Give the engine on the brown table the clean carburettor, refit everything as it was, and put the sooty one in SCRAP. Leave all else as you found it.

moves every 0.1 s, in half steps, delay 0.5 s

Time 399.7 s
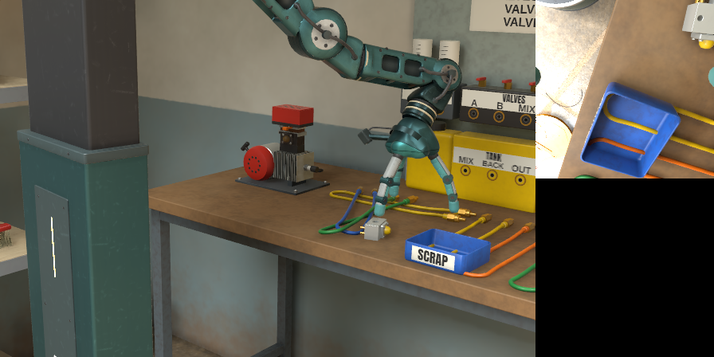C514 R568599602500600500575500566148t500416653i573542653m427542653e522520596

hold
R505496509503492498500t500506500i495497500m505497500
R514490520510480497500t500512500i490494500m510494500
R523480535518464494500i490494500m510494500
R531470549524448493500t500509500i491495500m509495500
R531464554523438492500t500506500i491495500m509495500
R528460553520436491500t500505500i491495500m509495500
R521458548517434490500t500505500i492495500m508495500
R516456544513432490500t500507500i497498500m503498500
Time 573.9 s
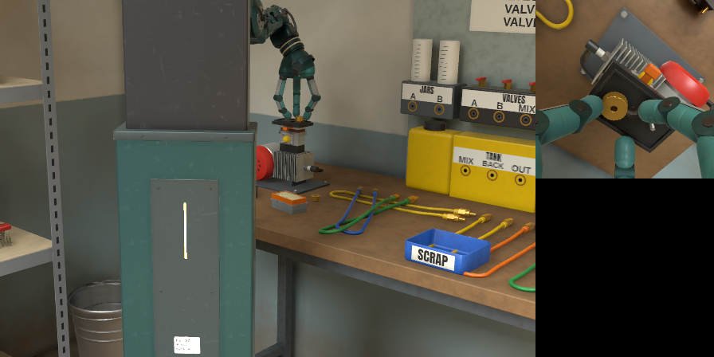C514 R518579738501600500416500553035t500470654i520511652m479512652e484517684

R539502503
R533502513t500499500m506496499
R518498524m506497499
R502498531m502499500
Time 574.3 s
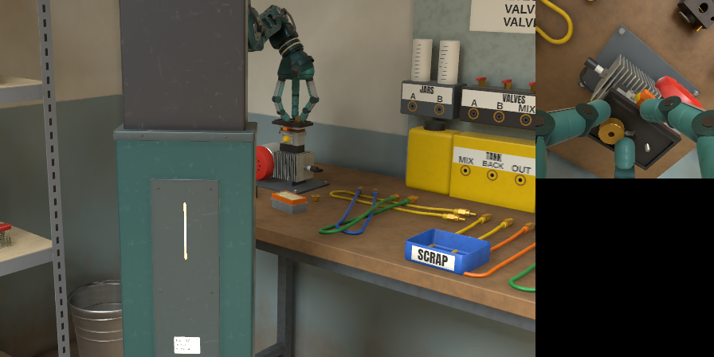C514 R517579732500600500415500553033t500477652i521512653m477513653e484523678

R486498536
R478498538m499501500
R474500527i492496497
R470502508i492496497
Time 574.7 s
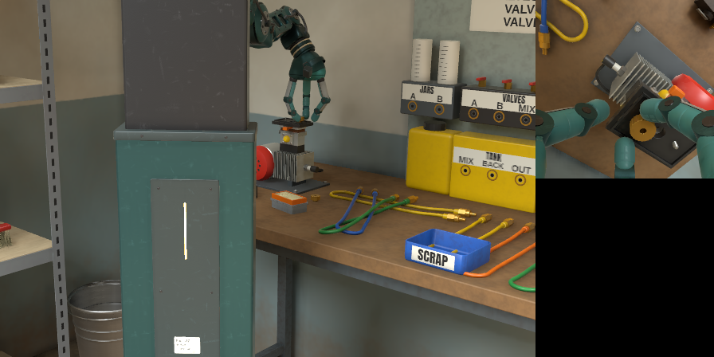C514 R524579733500600500415500553033t500476652i521512653m478513653e487520680

R471502489i497498499
R474498476i500500501
R479500464i502501501
R485502462
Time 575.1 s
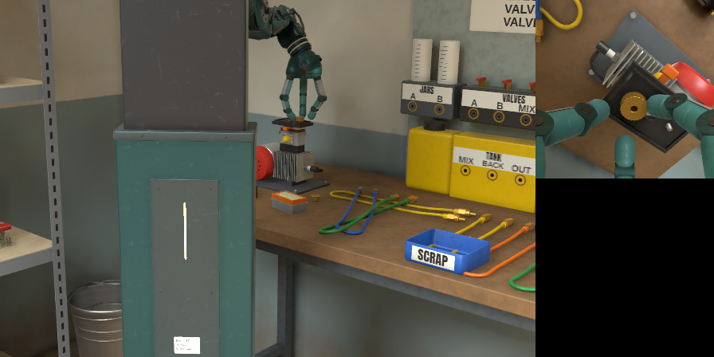C514 R522579739500600500415500553034t500476652i524514654m480512652e488513686

R501502469t500507498
R518500476
R531502487t500501500
R539502496t500499501
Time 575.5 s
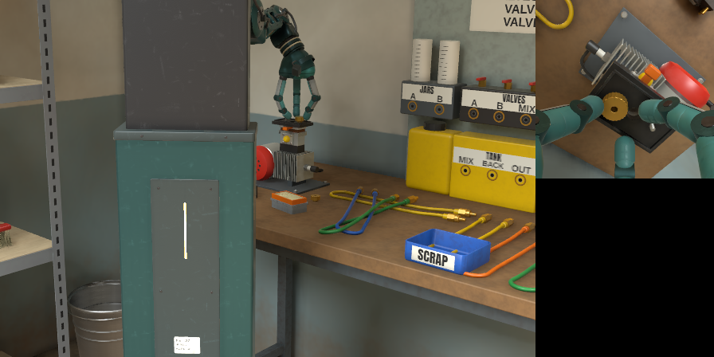C514 R518579737500600500416500553035t500470654i520512652m479512652e484517684

R538502506m505497499
R531500514t500499500m507496498
R515498526
R498498533m501499500
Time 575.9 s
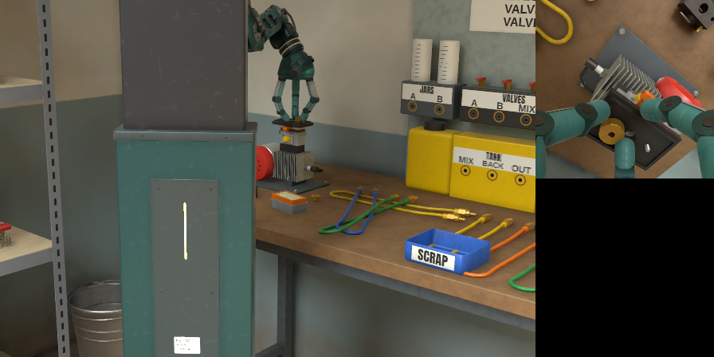C514 R518579732500600500415500553034t500477652i521512653m476514653e484523678

R484498537m499500500
R477498536i495497498
R474500522i492495497
R471502505i493496497
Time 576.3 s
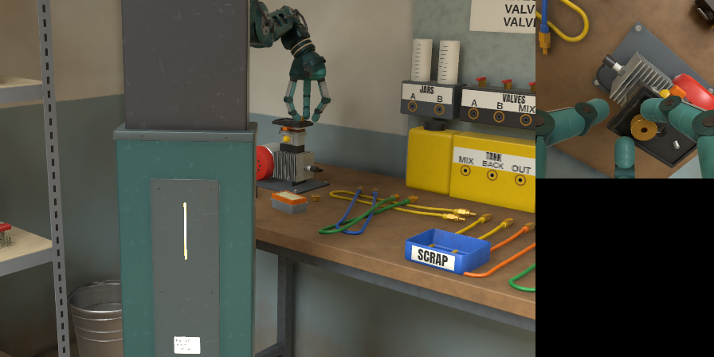C514 R525579734500600500416500553032t500476653i522512653m479512652e487519681

R471500486i498499499
R473498474i500500501
R479502464t500503499i502501501
R487502466t500507498
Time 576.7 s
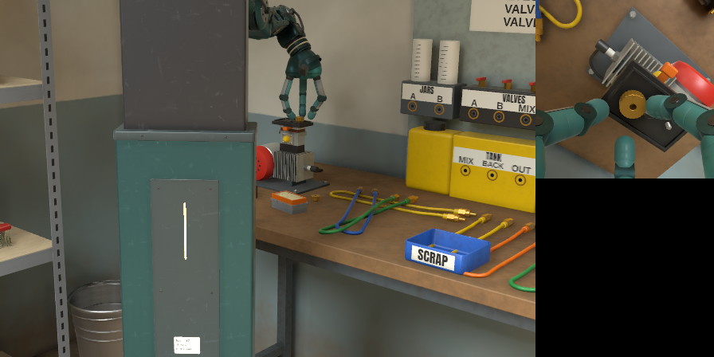C514 R521579740500600500415500553034t500476652i523514653m479512652e487513686

R503502485t500508498
R517500502t500503499
R522500510t500500501
R521498509t500498500
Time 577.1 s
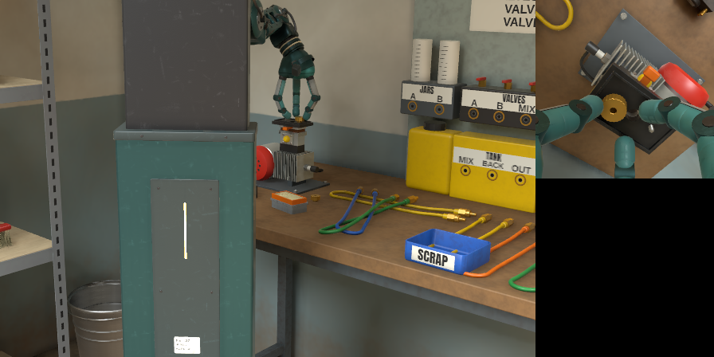C514 R517579737500600500416500554035t500470654i520512652m479512652e484517684

R513498506
R503498501t500499500
hold
hold
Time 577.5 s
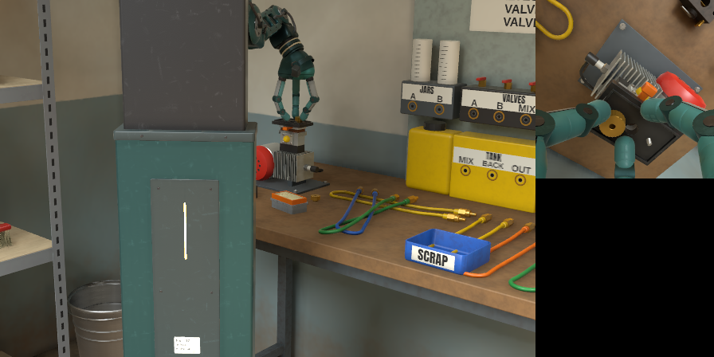C514 R518579734500600500415500553031t500477652i521512652m479512652e484521680

hold
hold
R484502493
R471502482
